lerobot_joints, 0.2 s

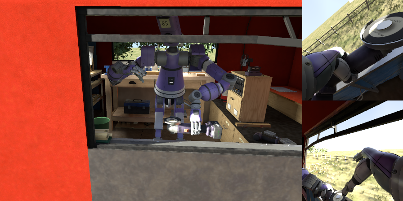R joints 21 57 17 127 105 -41 4, 446 -192 1099, 21 79 -57, 81 19 56, 96, tips 15 -12 123, 21 106 124, 4 106 125, -13 107 122. L joints 84 42 -88 105 24 -65 78, 521 118 781, 0 -1 -100, -100 1 0, 26, tips 16 -28 123, 20 -74 124, 4 -64 125, -13 -67 122. Torso joints 426. Base. Camera 1627 -89 1293, -96 -4 -28, -5 100 1
{"right_j1.pos": 21.1, "right_j2.pos": 56.6, "right_j3.pos": 17.4, "right_j4.pos": 126.8, "right_j5.pos": 105.0, "right_j6.pos": -41.4, "right_j7.pos": 4.1, "right_grip.pos": 100, "right_thumb_x.pos": 15.0, "right_thumb_y.pos": -12.1, "right_thumb_z.pos": 123.0, "right_index_x.pos": 21.1, "right_index_y.pos": 105.7, "right_index_z.pos": 124.2, "right_middle_x.pos": 4.0, "right_middle_y.pos": 106.4, "right_middle_z.pos": 125.3, "right_ring_x.pos": -12.5, "right_ring_y.pos": 106.7, "right_ring_z.pos": 121.6, "left_j1.pos": 83.7, "left_j2.pos": 41.6, "left_j3.pos": -88.2, "left_j4.pos": 104.6, "left_j5.pos": 24.0, "left_j6.pos": -65.0, "left_j7.pos": 78.1, "left_grip.pos": 27, "left_thumb_x.pos": 16.3, "left_thumb_y.pos": -28.0, "left_thumb_z.pos": 123.0, "left_index_x.pos": 20.4, "left_index_y.pos": -73.8, "left_index_z.pos": 124.3, "left_middle_x.pos": 4.0, "left_middle_y.pos": -63.7, "left_middle_z.pos": 124.6, "left_ring_x.pos": -12.8, "left_ring_y.pos": -66.9, "left_ring_z.pos": 121.8, "t1.pos": 426.2, "forward.pos": 0.0, "left.pos": 0.0, "turn_left.pos": 0.0}

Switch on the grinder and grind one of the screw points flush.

{"right_j1.pos": 20.6, "right_j2.pos": 56.5, "right_j3.pos": 17.8, "right_j4.pos": 127.0, "right_j5.pos": 105.0, "right_j6.pos": -41.5, "right_j7.pos": 4.0, "right_grip.pos": 100, "right_thumb_x.pos": 14.9, "right_thumb_y.pos": -12.0, "right_thumb_z.pos": 123.1, "right_index_x.pos": 21.1, "right_index_y.pos": 105.6, "right_index_z.pos": 124.3, "right_middle_x.pos": 3.9, "right_middle_y.pos": 106.3, "right_middle_z.pos": 125.3, "right_ring_x.pos": -12.6, "right_ring_y.pos": 106.7, "right_ring_z.pos": 121.6, "left_j1.pos": 82.2, "left_j2.pos": 45.5, "left_j3.pos": -89.0, "left_j4.pos": 115.5, "left_j5.pos": 20.8, "left_j6.pos": -71.0, "left_j7.pos": 82.1, "left_grip.pos": 11, "left_thumb_x.pos": 19.5, "left_thumb_y.pos": -62.2, "left_thumb_z.pos": 108.6, "left_index_x.pos": 19.9, "left_index_y.pos": -53.2, "left_index_z.pos": 120.1, "left_middle_x.pos": 4.6, "left_middle_y.pos": -53.6, "left_middle_z.pos": 120.0, "left_ring_x.pos": -12.2, "left_ring_y.pos": -61.3, "left_ring_z.pos": 119.6, "t1.pos": 426.3, "forward.pos": -0.1, "left.pos": 0.2, "turn_left.pos": 0.0}
